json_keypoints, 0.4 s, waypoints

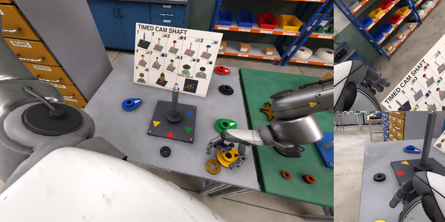R 333 -45 54, -56 6 -83, 12 99 -1, 44, tips 12 10 132, 16 92 133, 6 47 81, -11 43 71. L 499 454 448, 0 0 -100, -100 0 0, 104, tips 9 10 133, 25 -112 135, 6 -113 135, -11 -113 131. Base. Head 32 53. Camera 117 41 521, 51 31 -80, 53 -85 0
{"right": {"points": [400.5, -52.2, 153.5, 329.4, -76.5, 54.6, 337.1, -13.2, 54.1], "thumb": [12.1, 9.6, 131.6], "index": [16.2, 92.1, 133.2], "middle": [6.4, 47.0, 80.5], "ring": [-10.8, 43.3, 71.4]}, "left": {"points": [499.4, 454.6, 568.2, 437.3, 454.3, 448.3, 561.0, 454.3, 448.0], "thumb": [8.8, 9.9, 133.1], "index": [24.9, -112.5, 134.8], "middle": [6.5, -112.6, 135.3], "ring": [-11.4, -113.3, 131.3]}, "base": [0.0, 0.0, 0.000], "head": [0.554, 0.927]}

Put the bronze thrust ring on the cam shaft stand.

{"right": {"points": [378.3, -52.2, 122.7, 307.0, -74.9, 23.6, 315.2, -11.6, 23.8], "thumb": [11.9, 9.5, 131.5], "index": [16.5, 92.5, 133.0], "middle": [6.3, 47.2, 80.6], "ring": [-10.8, 43.3, 71.5]}, "left": {"points": [499.6, 454.3, 568.2, 437.4, 454.1, 448.3, 561.1, 454.1, 448.0]}, "base": [0.0, 0.1, 0.000]}
